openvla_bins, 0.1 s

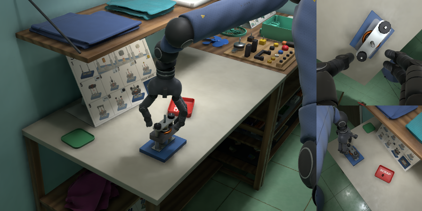R 17 57 1427, -3 87 50, 100 4 0, 72, tips 0 -48 176, 15 46 178, -15 47 178. Base. Camera 904, 3 -86 -50

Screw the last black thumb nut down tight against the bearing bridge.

124 128 128 128 128 128 120 128 128 128 128 128 128 128 128 128 128 128 128
